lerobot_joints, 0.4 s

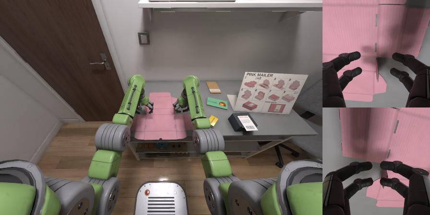R joints -4 10 70 27 52 -130 -50, 599 -142 79, 5 8 -100, -22 97 7, 13, tips 18 -14 131, 18 15 131, -18 15 131, -18 -14 131. L joints -7 12 83 5 45 -121 -40, 588 119 83, 1 -6 -100, -2 100 -6, 61, tips 18 38 140, 18 -39 140, -18 -38 140, -18 39 140. Torso joints 650. Base. Head 0 50. Camera 111 0 693, 64 0 -77, 0 -100 0
{"right_j1.pos": -3.8, "right_j2.pos": 10.1, "right_j3.pos": 69.6, "right_j4.pos": 27.2, "right_j5.pos": 51.7, "right_j6.pos": -129.9, "right_j7.pos": -50.4, "right_grip.pos": 11, "right_thumb_x.pos": 18.4, "right_thumb_y.pos": -14.4, "right_thumb_z.pos": 130.6, "right_index_x.pos": 18.4, "right_index_y.pos": 15.1, "right_index_z.pos": 131.1, "right_middle_x.pos": -18.4, "right_middle_y.pos": 14.6, "right_middle_z.pos": 130.7, "right_ring_x.pos": -18.4, "right_ring_y.pos": -14.3, "right_ring_z.pos": 130.9, "left_j1.pos": -7.3, "left_j2.pos": 11.7, "left_j3.pos": 82.9, "left_j4.pos": 4.9, "left_j5.pos": 45.0, "left_j6.pos": -121.5, "left_j7.pos": -39.6, "left_grip.pos": 48, "left_thumb_x.pos": 18.4, "left_thumb_y.pos": 38.4, "left_thumb_z.pos": 139.7, "left_index_x.pos": 18.4, "left_index_y.pos": -38.6, "left_index_z.pos": 140.4, "left_middle_x.pos": -18.4, "left_middle_y.pos": -38.3, "left_middle_z.pos": 140.2, "left_ring_x.pos": -18.4, "left_ring_y.pos": 38.7, "left_ring_z.pos": 140.3, "t1.pos": 650.3, "forward.pos": 0.0, "left.pos": 0.0, "turn_left.pos": 0.0, "pan.pos": 0.0, "tilt.pos": 50.0}

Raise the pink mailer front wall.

{"right_j1.pos": -8.0, "right_j2.pos": -13.7, "right_j3.pos": 77.2, "right_j4.pos": 49.8, "right_j5.pos": 44.2, "right_j6.pos": -129.3, "right_j7.pos": -73.1, "right_grip.pos": 11, "right_thumb_x.pos": 18.4, "right_thumb_y.pos": -14.3, "right_thumb_z.pos": 130.7, "right_index_x.pos": 18.4, "right_index_y.pos": 15.0, "right_index_z.pos": 131.3, "right_middle_x.pos": -18.4, "right_middle_y.pos": 14.1, "right_middle_z.pos": 130.9, "right_ring_x.pos": -18.4, "right_ring_y.pos": -14.5, "right_ring_z.pos": 130.9, "left_j1.pos": -16.5, "left_j2.pos": 10.5, "left_j3.pos": 79.6, "left_j4.pos": 5.2, "left_j5.pos": 39.4, "left_j6.pos": -116.8, "left_j7.pos": -33.5, "left_grip.pos": 67, "left_thumb_x.pos": 18.4, "left_thumb_y.pos": 49.4, "left_thumb_z.pos": 146.8, "left_index_x.pos": 18.4, "left_index_y.pos": -50.6, "left_index_z.pos": 146.4, "left_middle_x.pos": -18.4, "left_middle_y.pos": -51.3, "left_middle_z.pos": 146.2, "left_ring_x.pos": -18.4, "left_ring_y.pos": 50.7, "left_ring_z.pos": 146.3, "t1.pos": 650.3, "forward.pos": 0.0, "left.pos": 0.0, "turn_left.pos": 0.0, "pan.pos": -0.1, "tilt.pos": 50.0}
